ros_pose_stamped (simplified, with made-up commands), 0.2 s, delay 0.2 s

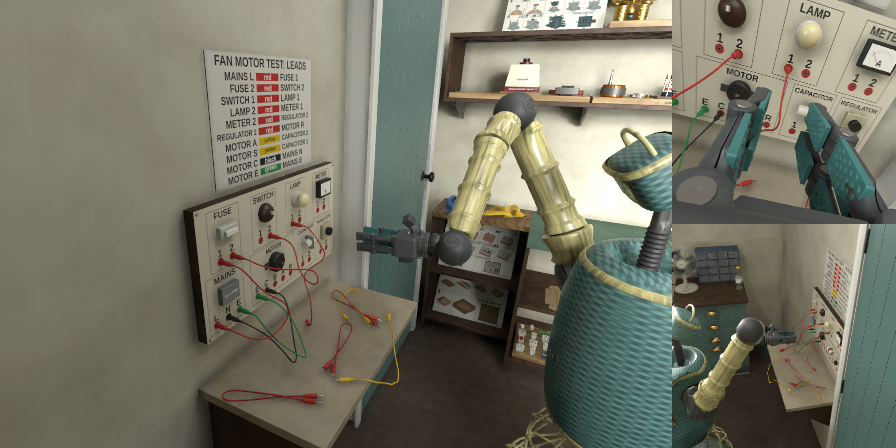R 694 -73 1095, 95 -29 -10, -29 -96 -2, 36. Base. Camera 617 921 1500, 15 -93 -34, -99 -17 2
pose: {position: {x: 0.6944, y: -0.0733, z: 1.0951}, orientation: {x: 0.731, y: -0.118, z: 0.666, w: 0.091}}
gripper: {position: 0.0356}
base: {forward: 0.0000, left: 0.0000, turn_left: 0.000}

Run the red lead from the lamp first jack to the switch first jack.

pose: {position: {x: 0.6799, y: -0.0676, z: 1.0260}, orientation: {x: 0.813, y: -0.128, z: 0.563, w: 0.075}}
gripper: {position: 0.0399}
